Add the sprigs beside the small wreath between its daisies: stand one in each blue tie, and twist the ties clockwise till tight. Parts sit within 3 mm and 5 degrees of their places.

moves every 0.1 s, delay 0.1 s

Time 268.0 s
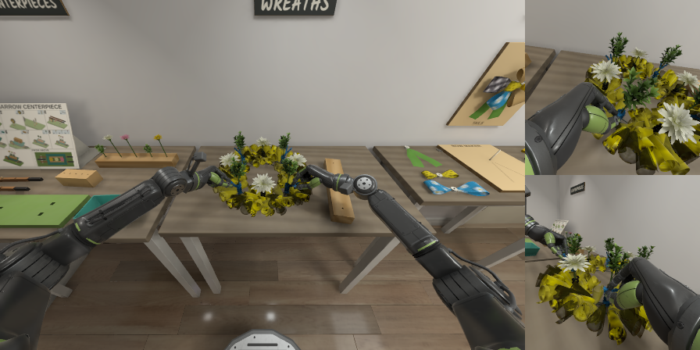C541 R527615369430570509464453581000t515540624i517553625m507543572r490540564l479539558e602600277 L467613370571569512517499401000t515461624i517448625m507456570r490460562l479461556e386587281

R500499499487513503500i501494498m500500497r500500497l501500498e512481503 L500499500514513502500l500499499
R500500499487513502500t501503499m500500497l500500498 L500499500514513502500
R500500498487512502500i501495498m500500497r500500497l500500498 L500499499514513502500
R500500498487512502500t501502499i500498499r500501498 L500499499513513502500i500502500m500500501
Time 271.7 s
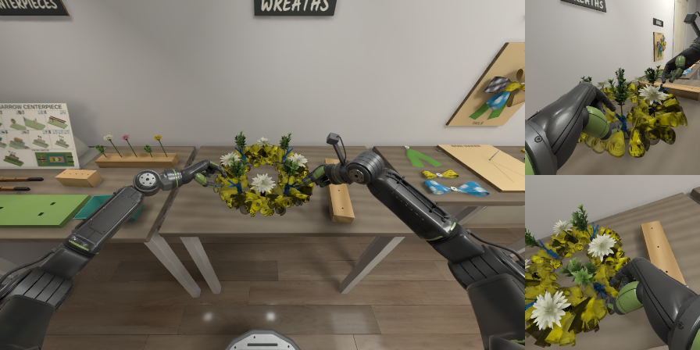C541 R534608366429570510539527588009t515529624i515565626m506543574r490541564l478540558e606590282 L461606367571569512465550420011t515472624i515435625m507456574r490460566l478460558e387596275

R501499499517483498500r500499501 L500499499481482496500
R501499499518483498500r500499501l500499501 L500498498482482496500e491481503
R500499499518483497500e509495492 L500499498482482497500
R500499499517483497500 L499499499481482497500
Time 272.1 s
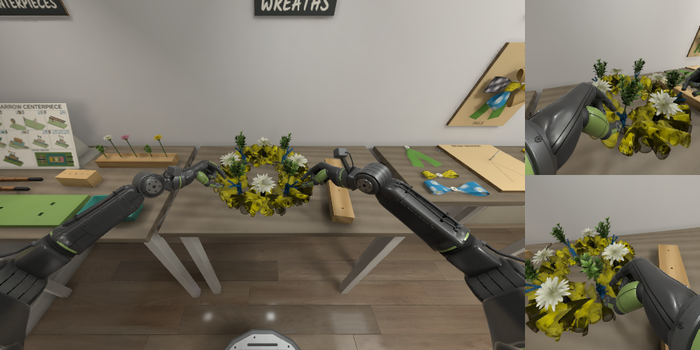C541 R534608366429570510515501599010t515529624i515565626m506543574r490540566l479539559e610591276 L461606367572568512491526404011t515472624i515435625m507456574r490460566l478461559e381587275

R500498500517483498500 L499499500481481497500
R500499500518482498500 L500498500481481497500
R500499499519482497500 L500499499480481496500
R500499499519482496500e490517499 L500499499479480496500
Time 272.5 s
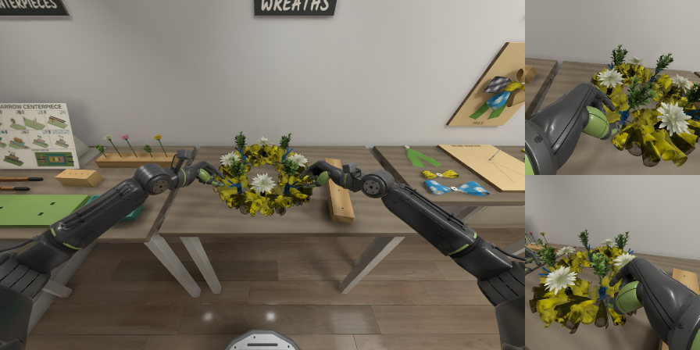C541 R533608366429570509488475596010t515529624i515565626m506543574r490540566l478539560e612589274 L461606367572569512519498402011t515472624i515435625m507456574r490460566l478461559e383587278

R499498499521480496500e478531501 L500498499478479496500
R499498499523477497500e467538505 L500498499476477496500
R499499499525476496500e462533511 L500499499474475496500
R499500499529472495500 L500500498470472496500
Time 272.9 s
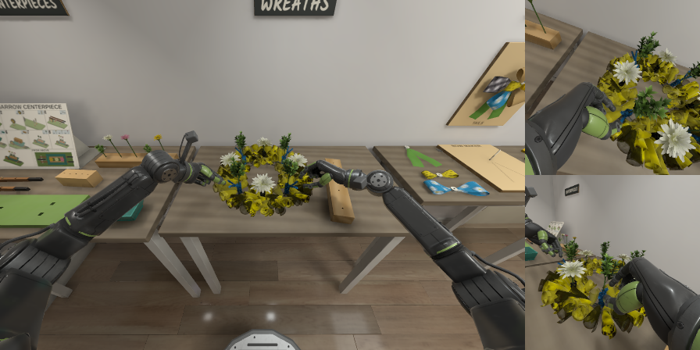C541 R533608366429570510460449576010t515529624i515565626m506543574r490540566l478539560e604600275 L461606367572568512547464419011t515472624i515435625m507456574r490460566l478461559e388586285

R500499499533468494500 L500499498465467495500
R500498499536465494500 L501498498473474496500
R499499498536464494500 L501499498488489498500
R499498498527474496500 L499500498497498499500
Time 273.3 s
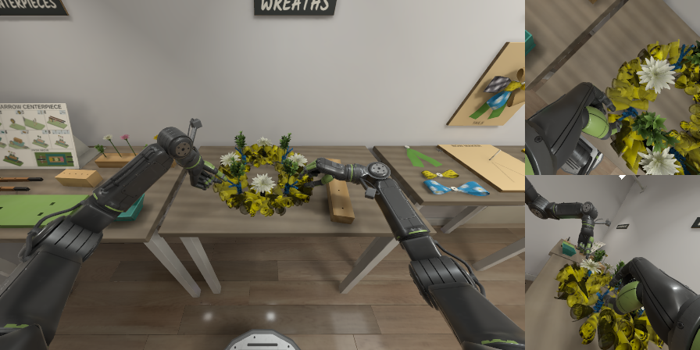C541 R533608366429570510433429519010t515529624i515565626m506543574r490540566l478539560e590602286 L461606366572569513568434468011t515472624i515435625m507456574r490460566l478461559e399583295

R499498498512488497500
R500499497503497498500 L499498498500500500500
hold
hold
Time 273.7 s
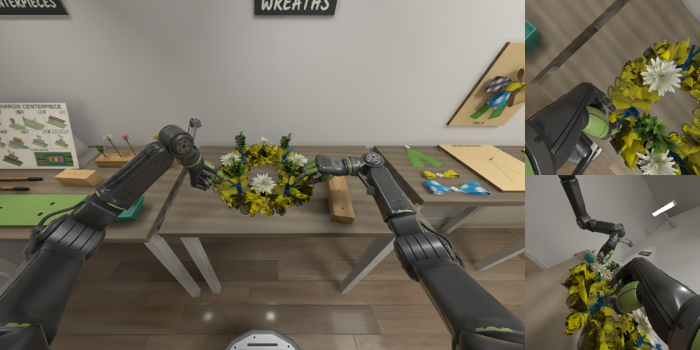C541 R533607365429570510430431485010t515529624i515565626m506543574r490540566l478539560e585596294 L461606366572568512568433472011t515472624i515435625m507456574r490460566l478461559e400583296

hold
hold
R499499499
L500499499
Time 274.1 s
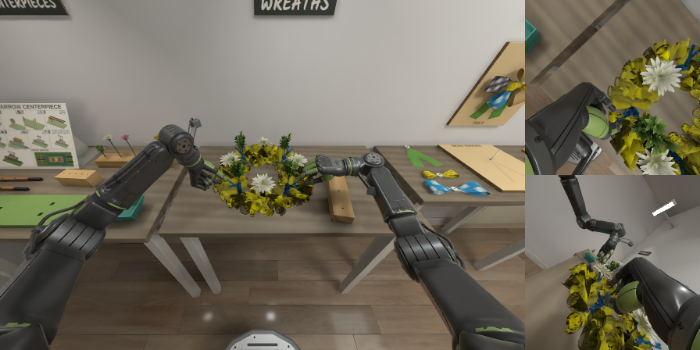C541 R533608365429570510429431485010t515529624i515565626m506543574r490540566l478539560e585596294 L461606366572568512568433472011t515472624i515435625m507456574r490460566l478461559e399583296

R499499499
R499499499
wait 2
R491507498500501500500t500504501i501494500 L508507502500501500500t500495500i500504500
R483515499500502500500 L515515504501502500500
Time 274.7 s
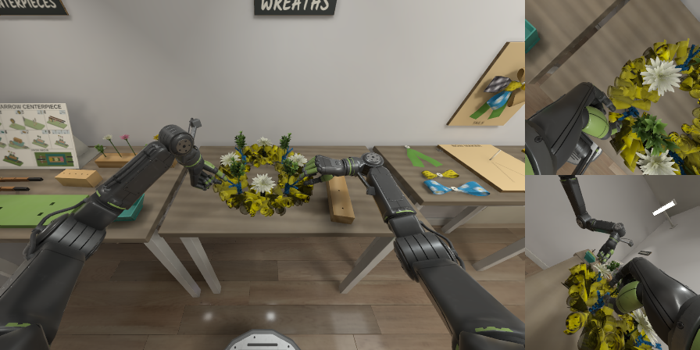C541 R533608366429570511429431485010t515529624i515565626m506543574r490540566l478539560e585596294 L461606366572568512568433471011t515472624i515435625m507456574r490460566l478461559e399583296

R485515502t500504500i501494500 L514515505i500504500
R491509504t500506500i500494500 L509510505t500496500i500504500
R495505504t500506500i500494500 L505506504t500496500i500504500
R497503502i501494500 L503502502t500496500i500504500
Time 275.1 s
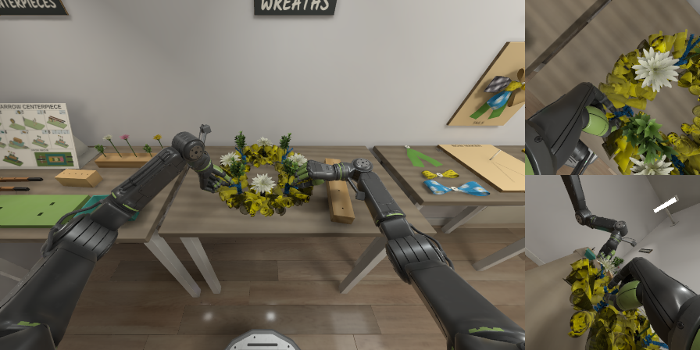C541 R527614367429570511429431487000t515535625i516557626m506543574r490540566l478539560e581599294 L466613369572568511568433470002t515466624i516440625m507456574r490460566l478461559e404585297

R498501500t500502499i501497499 L501500500500500500500t500496500i500505500
R499499499498503500500t500505498i501494498m500500498r500500498l501501498 L500499499503503501500t500496500
R499499499485515503500t500503498i500496497m501500497r500500497 L500499499516516502500t500496500i501505500e485502489
R500500499472528505500t500507499i500497499l501500497 L500499500531529504500t500496500i500500499
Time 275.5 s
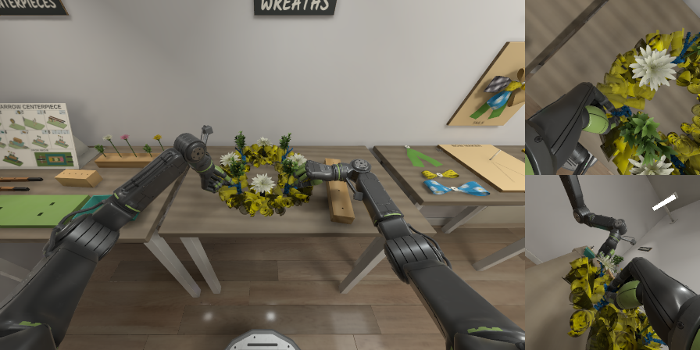C541 R526615368430570512429430493000t515537624i517550625m506543573r490540565l479539559e581599295 L467613370572568511567435463000t515461624i516444626m507456574r490460566l478461559e404586297

R500500498466534506500m500500497r500500497l500500497 L500499499537535505500t500499499i500502499
R500499498466534507500t501506499i501495499m500500497e528514465 L500499499537535506500t501495498i501506498m500500499r500500499l501500499
R500499498471529507500i501493497m500500497r500501498e532498475 L500498499531529505500t501494498i502509498m500500497r500500497l501499497
R500499499476524505500t502506498i501491497m500500497r500501498l500501498e534483486 L500498500525523503500
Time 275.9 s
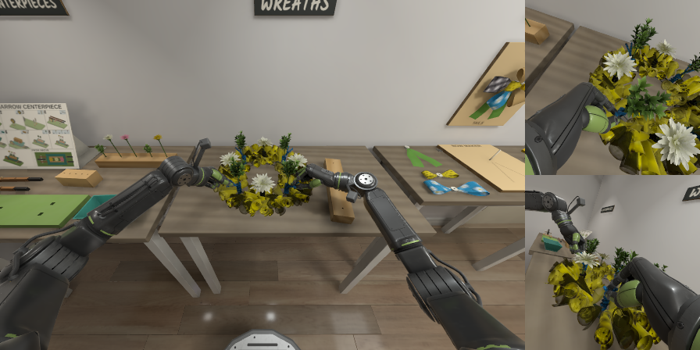C541 R527615368430570511447438558000t514540624i516553626m506544569r490540562l479539556e591608280 L467613370572569511537475411000t515459624i516445626m507456573r490460566l479461559e393589287

R500500499479522504500t502508498i501491497m500500497r500501498e534472494 L500498500523521502500t500496499i501507498m500500497r500500497
R500500498481520504500r500501498l500501498 L501499500521520502500t500497499i500504499m500500497r500500497l500500498e489494492
R500500498483517503500t502508498i501493498m500501498r500501498 L501498499518518502500m500500497
R500500498485514503500t502506498i501493498e512480504 L501498499516515502500r500499498
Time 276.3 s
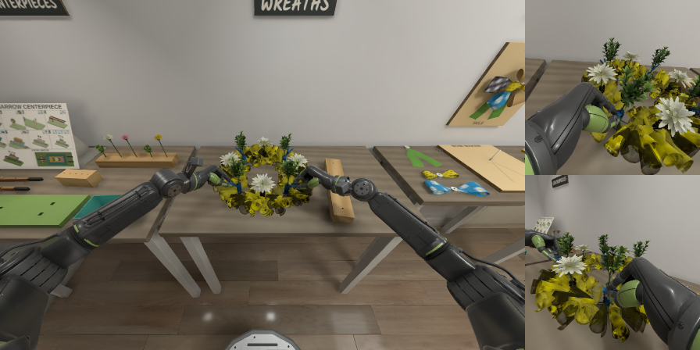C541 R527615368430570512473458587000t514540624i516552626m506544566r490541559l478540554e605598276 L467613370572569510507507401000t515460624i516447626m507456569r490460562l479460555e387589281

R500500498486513503500t503507498 L501499499516514502500t501497499
R499500498485514503500i501492497 L500499499516515502500
R499500498485514503500t503508497 L500498500515515503500
R499500498485514503500l500501499 L501498500516515503500e510519498
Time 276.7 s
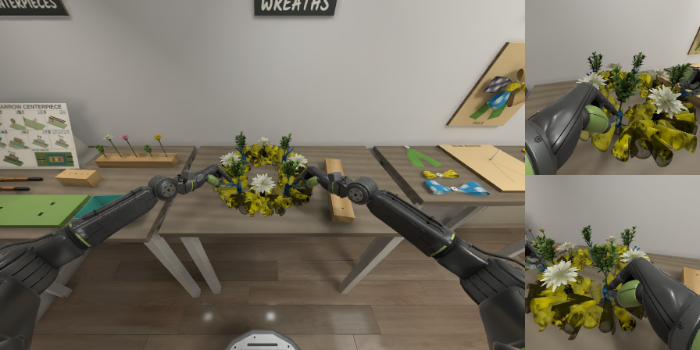C541 R527615368429570512494478597000t514540625i517551626m506545565r490542558l478541553e608593277 L467613370572569511485530406000t515460624i516447626m507456568r490459561l478460555e385587280

R500500499485515503500m500500499r499501499 L502498499516515502500e518532496
R500500499484515503500 L502498498516516502500i500502499e523534497
R500500499484515502500 L501499498517516502500e525529501
R500500498481519503500 L501498499521520503500t501495499e533528506
